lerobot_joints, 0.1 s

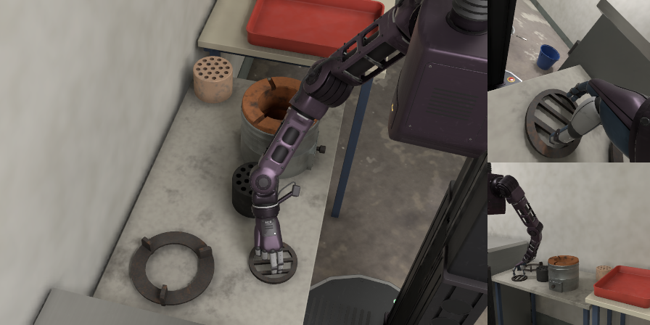R joints 38 6 -105 47 113 -35 -95, 295 60 32, -5 0 -100, -39 92 2, 70, tips 13 -2 105, 20 80 105, 5 80 105, -9 34 55, -18 33 50. Torso joints 842. Base. Camera 180 801 1243, 17 -63 -76, -96 -28 2
{"j1.pos": 38.0, "j2.pos": 6.2, "j3.pos": -104.8, "j4.pos": 47.3, "j5.pos": 113.4, "j6.pos": -34.8, "j7.pos": -95.5, "grip.pos": 86, "thumb_x.pos": 12.8, "thumb_y.pos": -1.7, "thumb_z.pos": 104.8, "index_x.pos": 20.1, "index_y.pos": 80.4, "index_z.pos": 105.1, "middle_x.pos": 5.5, "middle_y.pos": 80.4, "middle_z.pos": 105.3, "ring_x.pos": -8.5, "ring_y.pos": 34.1, "ring_z.pos": 55.2, "little_x.pos": -17.9, "little_y.pos": 32.7, "little_z.pos": 50.4, "t1.pos": 842.1, "forward.pos": 0.0, "left.pos": 0.0, "turn_left.pos": 0.0}

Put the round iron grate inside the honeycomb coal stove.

{"j1.pos": 35.2, "j2.pos": 3.1, "j3.pos": -101.6, "j4.pos": 39.1, "j5.pos": 115.1, "j6.pos": -37.1, "j7.pos": -102.1, "grip.pos": 86, "thumb_x.pos": 12.8, "thumb_y.pos": -1.9, "thumb_z.pos": 104.7, "index_x.pos": 19.5, "index_y.pos": 81.0, "index_z.pos": 105.2, "middle_x.pos": 5.5, "middle_y.pos": 80.6, "middle_z.pos": 105.3, "ring_x.pos": -8.6, "ring_y.pos": 34.1, "ring_z.pos": 55.4, "little_x.pos": -17.7, "little_y.pos": 32.8, "little_z.pos": 50.5, "t1.pos": 842.1, "forward.pos": 0.1, "left.pos": 0.0, "turn_left.pos": 0.0}
